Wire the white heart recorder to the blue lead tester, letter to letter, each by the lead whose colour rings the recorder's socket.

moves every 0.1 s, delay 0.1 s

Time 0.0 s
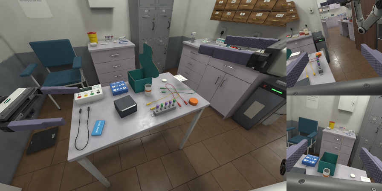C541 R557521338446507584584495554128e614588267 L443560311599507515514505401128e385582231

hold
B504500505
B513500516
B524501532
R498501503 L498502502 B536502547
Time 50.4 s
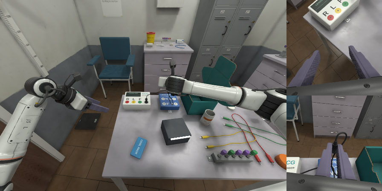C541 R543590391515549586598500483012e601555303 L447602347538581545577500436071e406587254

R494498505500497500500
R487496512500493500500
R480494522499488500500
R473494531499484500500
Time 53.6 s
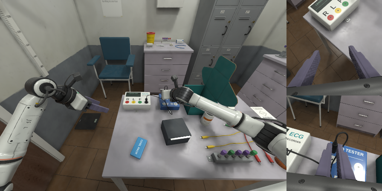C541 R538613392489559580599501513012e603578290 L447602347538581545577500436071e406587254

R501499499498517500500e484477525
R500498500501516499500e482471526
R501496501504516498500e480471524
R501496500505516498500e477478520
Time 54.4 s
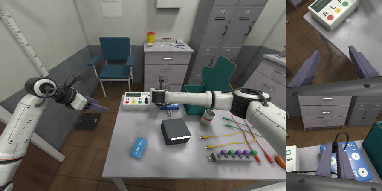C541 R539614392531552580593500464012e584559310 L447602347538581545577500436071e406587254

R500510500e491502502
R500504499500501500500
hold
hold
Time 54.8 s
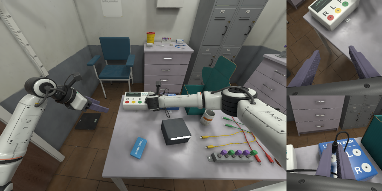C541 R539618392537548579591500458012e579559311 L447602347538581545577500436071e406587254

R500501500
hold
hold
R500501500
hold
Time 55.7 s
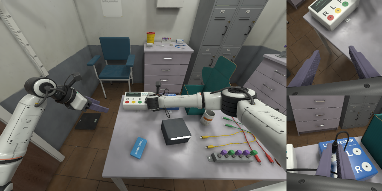C541 R539619391537549579591500458012e579559311 L447602347538581545577500436071e406587254

R500506500e497495502
R500507500e498497501
R500506500e497498501
R500505499499500500500e498499501
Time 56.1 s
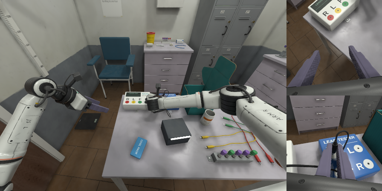C541 R539622391536549579591500458012e577557312 L447602347538581545577500436071e406587254

hold
hold
hold
R500508500
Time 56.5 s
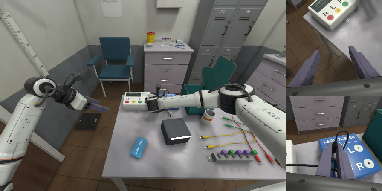C541 R538622391537549579591500458012e577557313 L447602347538581545577500436071e406587255

R501512500498500501500e497498501
R501514500497500501500e497497501
R501516500496500501500e496499501
R501520500496499501500e496500501
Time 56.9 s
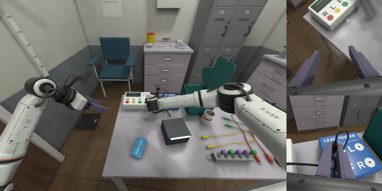C540 R539623392537550579591500458012e576556314 L448602347538581545577500436071e406587255

R501521499496499502500e497500501
R501520499495500502500e498502500
hold
hold
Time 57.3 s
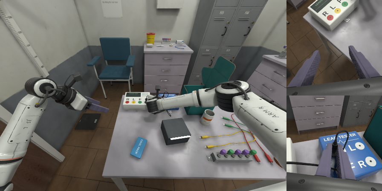C540 R539625392537549579590501457012e574555315 L448602347538581545577500436071e406587255

hold
R501513499496499501500e500497501
R501506500498499500500e499491502
R501502500499499500500e498492502
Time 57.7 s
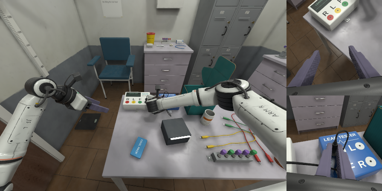C540 R539624392537549579591500458012e574554314 L447602347538581545577500436071e406587255

R501500500499500500512e501496500
R501500500499500500500e501499500
hold
hold
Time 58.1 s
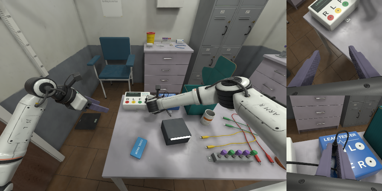C541 R539624391536550579591500458020e574552314 L447602347538581545577500436071e406587254

hold
hold
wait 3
R500499500
hold
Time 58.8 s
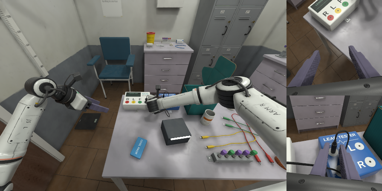C541 R539624391536550579591500458024e574551314 L447602347538581545577500436071e406587254

hold
hold
R499496495500500501500
R499490488499500502500
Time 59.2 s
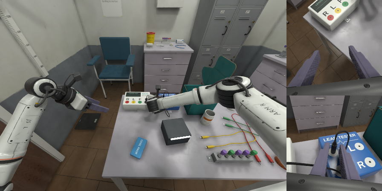C541 R539624391536550579591500458024e574551314 L447602347538581545577500436071e406587254

R505482477498501506500
R514477468498502510500
R526477463497504513500
R535479461497505516500e559482476
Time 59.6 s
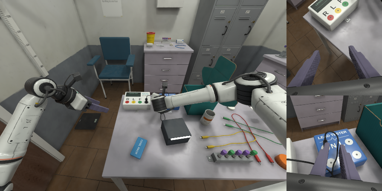C541 R543615380531556577589509456024e584546312 L447602347538581545577500436071e406587254

R540482461497506517500
R543486462497507518500
R546489463497508519500
R547491464497509519500
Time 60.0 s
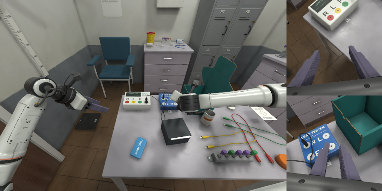C541 R561608362522567571579531448024e611540298 L447602347538581545577500436071e406587254

R547493465496509519500
R548496466496510519500
R548500466495512521500
R548505466494513523500e518503413
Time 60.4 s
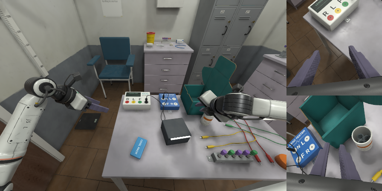C541 R581605347510575565559548435024e634539265 L447602347538581545577500436071e406587254

R548512468494515525500e507506419
R546519471493517527500e499504432
R544522476491518529500e495502452
R541521485490520531500e496501472
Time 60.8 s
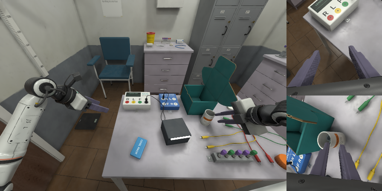C541 R602611333492582557519557420024e638541230 L447602347538581545577500436071e406587254

R541517501487520530500e500506503
R541512516485519527500e504506528
R537508525484516523500e504504544
R535505528484514518500e502499554
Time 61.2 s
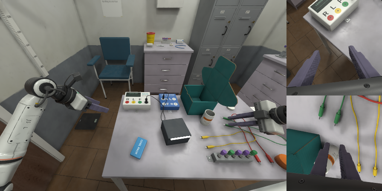C541 R621618335471584545472538412024e638543229 L447602347538581545577500436071e406587254

R533504529485514514500e498493558
R529509526485515512500
R525510523487515509500
R518511516491513505500
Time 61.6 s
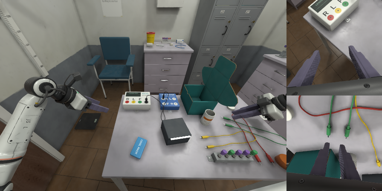C541 R634621347460585533448508415024e637541255 L447602347538581545577500436071e406587254

R511510509495511502500
R506506503497506501500
R502502500499502500500
hold
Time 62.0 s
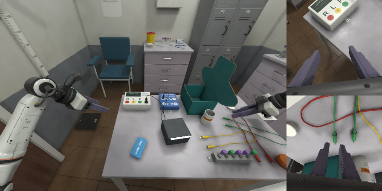C541 R638624351460586531438499422024e633540267 L447602347538581545577500436071e406587255

hold
R498505502500496500500
R496511504500491500500
R494521504500489500500
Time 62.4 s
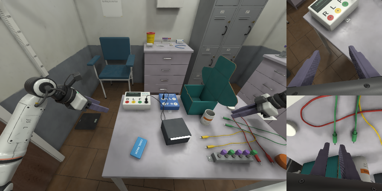C541 R637625351459586530441500419024e633540268 L447602347538581545577500436071e406587255

R494527503500490500500
R496523502500494500500
R499516501
R500508500
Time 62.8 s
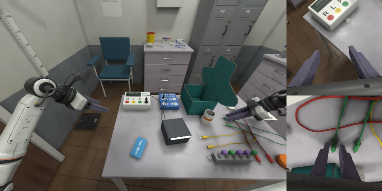C541 R635635352455586525451500413024e626545279 L447602347538581545577500436071e406587254

hold
hold
R500501500500500500476
hold
hold
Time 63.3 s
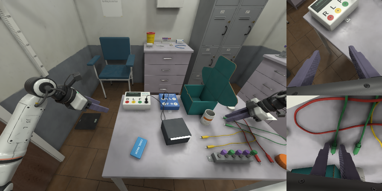C541 R635636353455586525451500413024e626546280 L447602347538581545577500436071e406587255

hold
hold
hold
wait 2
R500494499497498500500
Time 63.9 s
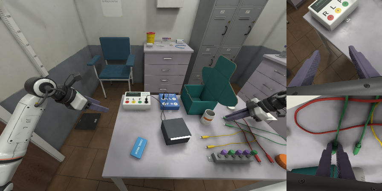C541 R635636353455586525451500413012e626546280 L447602347538581545577500436071e406587255

R500485497494497500500
R501470496491497501500
R502457494490499502500
R503448493491501501500
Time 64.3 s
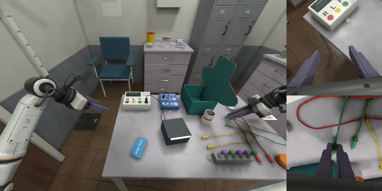C541 R636629351454587517454493411012e623545284 L447602347538581545577500436071e406587254

R506443492492503501500
R507441492494505500500
R506442494496506500500
R507442494497506499500
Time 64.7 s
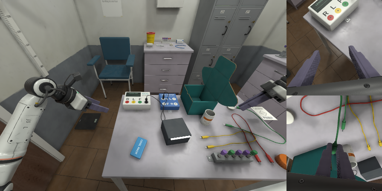C541 R638604349454588509450482415012e625536283 L447602347538581545577500436071e406587254

R507442494498506499500
R507442495501507498500
R508442495503507498500
R508442496504506497500
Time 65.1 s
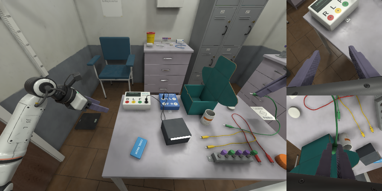C541 R642578346457590512441482421012e627527277 L447602347538581545577500436071e406587254

R508442497505505497500
R507442498507504496500
R507442498509503495500
R507441498512502494500
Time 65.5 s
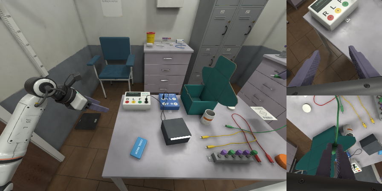C541 R645552344463590523434492425012e627519274 L447602347538581545577500436071e406587254

R507441498513502494500
R505441498515500493500
R502441498517499491500
R499440497519497489500e504498489
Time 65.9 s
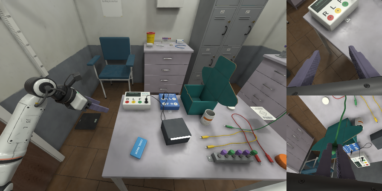C541 R648525343472586542433513427012e627511269 L447602347538581545577500436071e406587254

R495440495520496487500e504503495
R489443493520494485500e503507498
R481445491521492484500e504508499
R472451487520491482500e505509498
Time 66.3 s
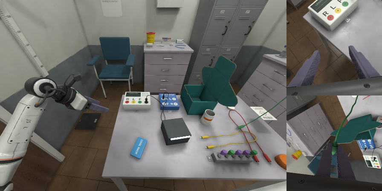C541 R646499341485574565443548433012e628511266 L447602347538581545577500436071e406587254

R464458484518490481500e504509499
R457466482515490481500
R451474482512489481500
R446481482510489481500
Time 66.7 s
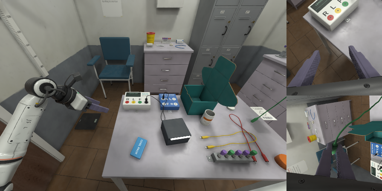C541 R631480334495556583471578445012e630516265 L447602347538581545577500436071e406587254

R444486482508489482500
R443490484506489483500
R441494486504489483500e495487501
R440497488503489483500
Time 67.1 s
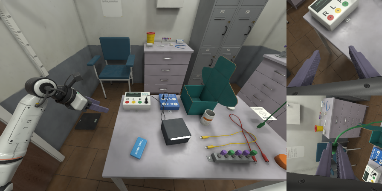C541 R607472326496545589503589455012e630514266 L447602347538581545577500436071e406587254

R440499489503489484500
R439501492502489484500
R439502495501489484500
R438503498501489485500e482475507
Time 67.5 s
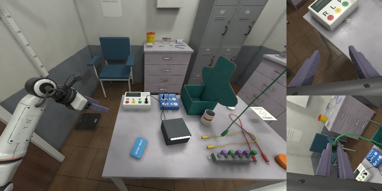C541 R581472321494541591532587462012e625506268 L447602347538581545577500436071e406587254

R439504500501488486500
R440506503501488486500
R440508506501488487500
R440510508501487487500
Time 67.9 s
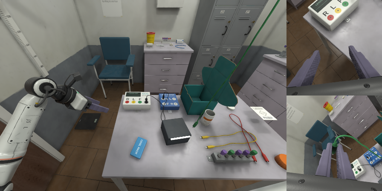C541 R554473321488542590557577471012e616495272 L447602347538581545577500436071e406587255

R441512509501487488500e475484513
R443515511501487489500e476487513
R444519512501486489500e476492516
R446525512501486490500e478498518
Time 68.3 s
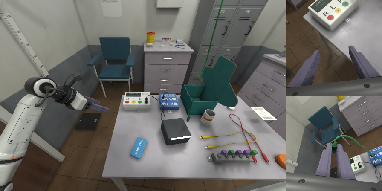C541 R530478325481544588573566483012e604488279 L447602347538581545577500436071e406587254

R449530512502485491500e481503519
R454535511502485492500e486507519
R459541509502486493500e489511519
R465547507502487495500e494516519
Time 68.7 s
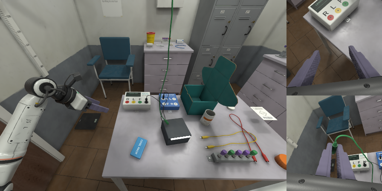C541 R504492331468546583585552504012e595488287 L447602347538581545577500436071e406587254

R471552506502487496500e499519518
R479555505502488496500e503522517
R485557504501489497500e505526515
R491557504501490498500e509529513
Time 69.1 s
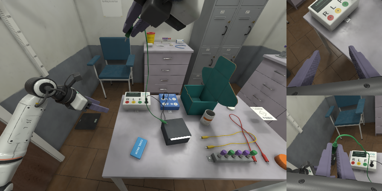C541 R491515333456546577586545522012e594496295 L447602347538581545577500436071e406587254

R496558505502491498500e511531512
R501558507502492498500e513533509
R506557508502493498500e516535505
R511556511503494497500e519537502
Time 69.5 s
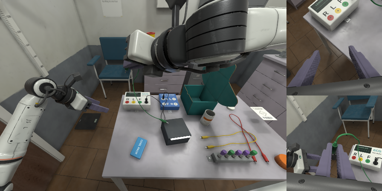C541 R489541336447546571584542535012e598510301 L447602347538581545577500436071e406587254

R516554514503495497500e521537497
R521551517502496497500e525533490
R525549520502497496500e526528486
R528546524503498495500e523524485
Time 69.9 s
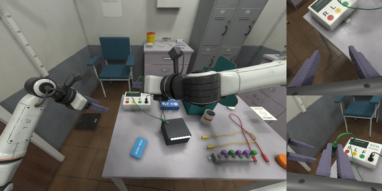C541 R495565341443546568582536544012e608525299 L447602347538581545577500436071e406587254

R531543527503498494500e519520484
R533540529503499494500e518516484
R535538530503499494500
R536536531503500493500e513517486 Le500500500
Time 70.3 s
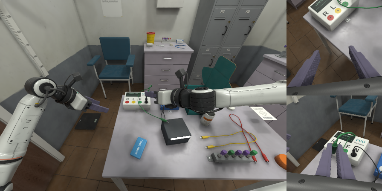C541 R509585353445547569583528548012e617535292 L447602347538581545577500436071e406587254

R537535532503500493500e511522486
R537535533503500492500e509523488
R537534532504501492500e505523491
R533533528504501492500e502524493
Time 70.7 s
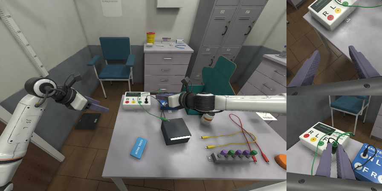C541 R525601367450550570585516550012e622544286 L447602347538581545577500436071e406587254

R528531524504500491500e500525494
R518525515504500493500e498524495
R509517507503500496500e498523494
R503508502
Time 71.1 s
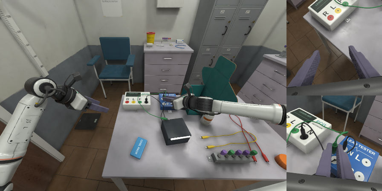C541 R537615378456551573586503551012e622555283 L447602347538581545577500436071e406587254

R501503500500500499500
hold
hold
R497504503499500499500
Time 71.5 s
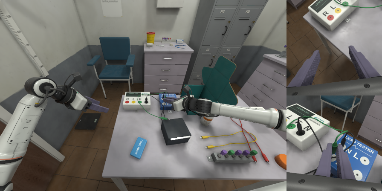C541 R538617378457551574586500550012e622558283 L447602347538581545577500436071e406587254

R495508505498500499500
R498506502e497506501
R504504496e502505495
R511501489e509501487
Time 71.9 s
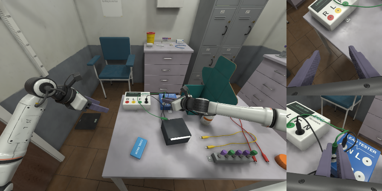C541 R537619379457553573586500550012e620559284 L447602347538581545577500436071e406587254

R516500483500500500500e513498482
R513500479e513497481
R508501478e510503481
R503502480e507509482
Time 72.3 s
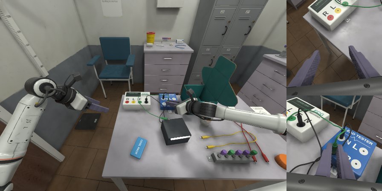C541 R542620372457553573586500550012e625559277 L447602347538581545577500436071e406587254

R499501485e503512486
R498499499e499511494
R498499513e494511503
R495498521
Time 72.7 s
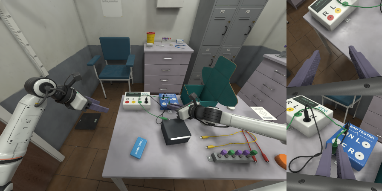C541 R543620367457553573586500550012e627563271 L447602347538581545577500436071e406587255

R491496523
R490494519
R491493514
R495495508
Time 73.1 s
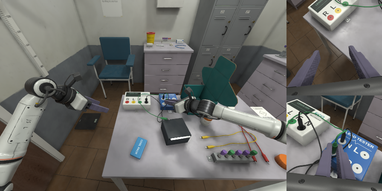C541 R540618376457553573586500551012e622567276 L447602347538581545577500436071e406587254

R498498502
hold
hold
R501504499
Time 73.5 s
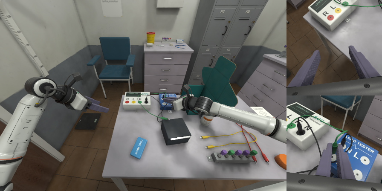C541 R538617378457553573586500550012e621568278 L447602347538581545577500436071e406587254

R501507499
R500507500
R500506500
R500506500
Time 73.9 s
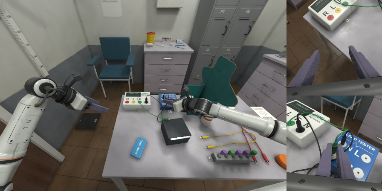C541 R538620378457553573586500550012e620569278 L447602347538581545577500436071e406587254

R500506500
hold
R501505499
R501503499
